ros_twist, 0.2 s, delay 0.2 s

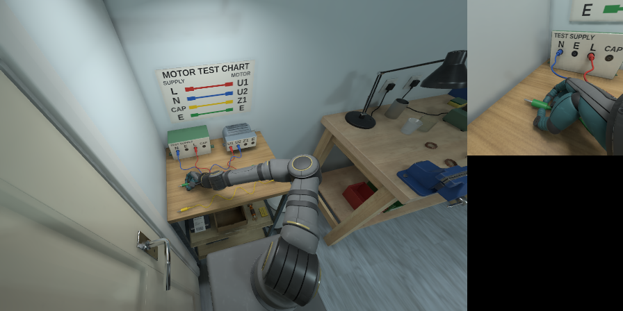R 501 241 -1, -3 67 -74, 100 5 0, 4, tips 15 27 91, 15 50 92, 5 37 62. Base. Head -14 48. Camera 16 139 693, 65 -17 -74, -25 -97 0

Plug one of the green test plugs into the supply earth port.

twist: {linear: {x: 0.000, y: 0.000, z: 0.000}, angular: {x: 0.00, y: 0.00, z: 0.00}}
gripper: {position: 0.000}
thumb: {thumb_x: 0.003, thumb_y: 0.023, thumb_z: -0.015}
index: {index_x: 0.008, index_y: -0.035, index_z: -0.015}
middle: {middle_x: 0.000, middle_y: -0.001, middle_z: -0.014}
cmd_vel: {linear: {x: 0.000, y: 0.000}, angular: {z: 0.00}}
head: {pan: 0.00, tilt: 0.00}
